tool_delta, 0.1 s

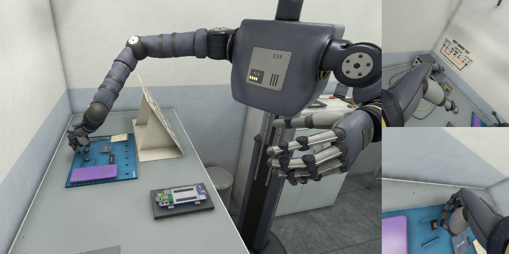R -422 530 778, 0 100 0, -92 0 39, 0, tips 17 35 107, 19 55 108, 7 44 68, -10 41 61, -21 40 55. L 150 170 319, -88 32 35, 37 1 93, 96, tips 15 12 123, 21 -106 124, 4 -106 125, -13 -107 122, -28 -104 102. Base. Camera 555, 2 45 89, 100 -5 0

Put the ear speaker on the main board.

R500500498t500504498i500497499m500500501r500500500l500499500 L500500500 B500500500
